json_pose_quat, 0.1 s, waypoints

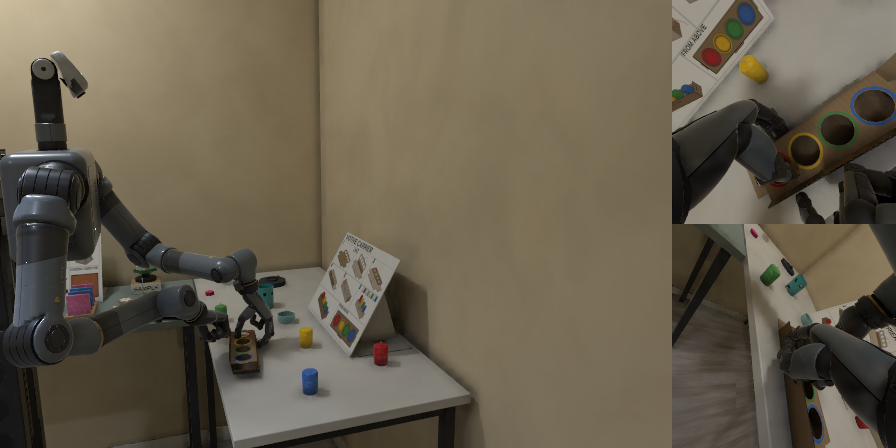R 402 -38 33, 25 -3 -97, 61 78 13, 0, tips 35 78 95, 30 118 117, 6 40 65, -13 38 59. L 497 6 30, -42 7 -91, -89 16 42, 51, tips 16 -16 124, 27 -82 125, 6 -84 124, -13 -41 62. Base. Camera 233 -1392 622, 35 92 -18, 93 -36 -1
{"right": {"position": [0.402, -0.038, 0.033], "rotation": [0.126, 0.332, 0.935, 0.027], "gripper": 0.000, "thumb": [0.035, 0.078, 0.095], "index": [0.030, 0.118, 0.117], "middle": [0.006, 0.040, 0.065], "ring": [-0.013, 0.038, 0.059]}, "left": {"position": [0.497, 0.006, 0.030], "rotation": [0.140, 0.627, -0.748, -0.166], "gripper": 0.051, "thumb": [0.016, -0.016, 0.124], "index": [0.027, -0.082, 0.125], "middle": [0.006, -0.084, 0.124], "ring": [-0.013, -0.041, 0.062]}, "base": [0.000, 0.000, 0.000]}

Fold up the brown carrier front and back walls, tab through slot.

{"right": {"position": [0.395, -0.057, 0.053], "rotation": [0.125, 0.318, 0.939, 0.029], "thumb": [0.035, 0.077, 0.094], "index": [0.029, 0.110, 0.120], "middle": [0.006, 0.041, 0.065]}, "left": {"position": [0.497, 0.007, 0.022], "rotation": [0.143, 0.630, -0.745, -0.167], "gripper": 0.034, "thumb": [0.017, -0.029, 0.122], "index": [0.027, -0.084, 0.125], "middle": [0.006, -0.083, 0.124], "ring": [-0.013, -0.040, 0.063]}, "base": [0.000, 0.000, 0.001]}
